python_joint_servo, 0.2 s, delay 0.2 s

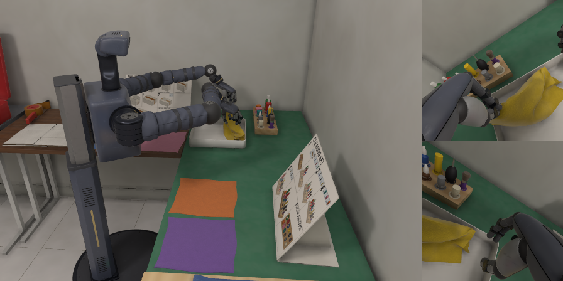R joints 89 -3 -91 68 -131 89 -77, 637 85 132, 11 10 -99, 88 -47 5, 37, tips 15 21 124, 24 73 126, 7 73 125, -10 40 66, -22 39 59. L joints 83 41 -74 59 95 -60 -11, 711 267 148, -4 -13 -99, -89 46 -3, 0, tips 13 -41 124, 22 -45 124, 6 -53 125, -10 -43 56, -22 -42 51. Torso joints 606. Base. Camera -106 -1372 842, 35 82 -45, 92 -40 -1
right.servo_j([1.558, -0.058, -1.582, 1.188, -2.286, 1.556, -1.351])
right.gripper.move(0.037)
right.move_thumb(0.015, 0.021, 0.124)
right.move_index(0.024, 0.073, 0.126)
right.move_middle(0.007, 0.073, 0.125)
right.move_ring(-0.010, 0.040, 0.066)
right.move_little(-0.022, 0.039, 0.059)
left.servo_j([1.456, 0.709, -1.298, 1.025, 1.653, -1.052, -0.200])
left.gripper.move(0.000)
left.move_thumb(0.013, -0.041, 0.124)
left.move_index(0.022, -0.045, 0.124)
left.move_middle(0.006, -0.053, 0.125)
left.move_ring(-0.010, -0.043, 0.056)
left.move_little(-0.022, -0.042, 0.051)
torso.move(0.606)
base.move(0.000, 0.000, 0.000)

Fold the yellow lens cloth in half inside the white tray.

right.gripper.move(0.038)
right.move_thumb(0.016, 0.021, 0.125)
right.move_index(0.024, 0.074, 0.126)
right.move_ring(-0.010, 0.040, 0.065)
right.move_little(-0.021, 0.039, 0.059)
left.servo_j([1.440, 0.822, -1.283, 1.176, 1.649, -1.064, -0.154])
left.move_thumb(0.017, -0.059, 0.117)
left.move_index(0.021, -0.039, 0.121)
left.move_middle(0.005, -0.044, 0.121)
left.move_little(-0.021, -0.041, 0.051)
